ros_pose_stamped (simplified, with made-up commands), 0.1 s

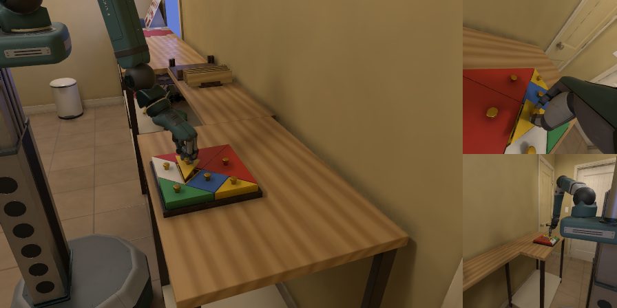R 415 -411 82, 8 7 -99, 51 -86 -2, 5, tips 15 32 124, 16 60 125, 7 45 62. Base. Camera 255 -1203 532, 30 82 -48, 94 -34 -1
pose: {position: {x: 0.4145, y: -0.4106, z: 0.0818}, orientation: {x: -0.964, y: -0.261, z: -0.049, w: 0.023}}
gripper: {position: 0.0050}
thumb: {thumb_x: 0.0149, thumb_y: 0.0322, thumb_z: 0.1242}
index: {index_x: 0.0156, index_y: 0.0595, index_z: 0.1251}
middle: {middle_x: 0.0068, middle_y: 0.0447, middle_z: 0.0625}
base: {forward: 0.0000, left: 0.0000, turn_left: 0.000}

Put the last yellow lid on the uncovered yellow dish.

pose: {position: {x: 0.4144, y: -0.4106, z: 0.0758}, orientation: {x: -0.964, y: -0.261, z: -0.050, w: 0.023}}
gripper: {position: 0.0000}
thumb: {thumb_x: 0.0163, thumb_y: 0.0417, thumb_z: 0.1213}
index: {index_x: 0.0169, index_y: 0.0507, index_z: 0.1223}
middle: {middle_x: 0.0067, middle_y: 0.0442, middle_z: 0.0631}
base: {forward: 0.0001, left: 0.0000, turn_left: -0.001}
